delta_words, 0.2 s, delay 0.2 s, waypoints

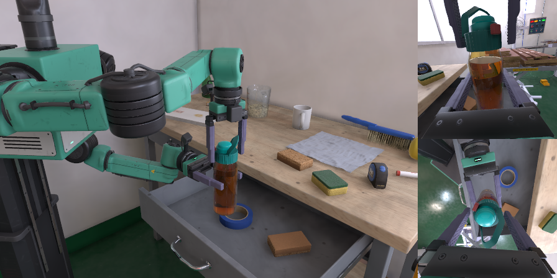R 42 338 705, 0 100 0, 86 0 51, 80. L 49 413 699, 73 0 -69, -69 0 -73, 65. Camera 648, 0 39 92, 100 1 0

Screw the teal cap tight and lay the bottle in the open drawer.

R left 1 up 40 tipaway 0 open 1 L up 2 near 1 cw 1 close 10
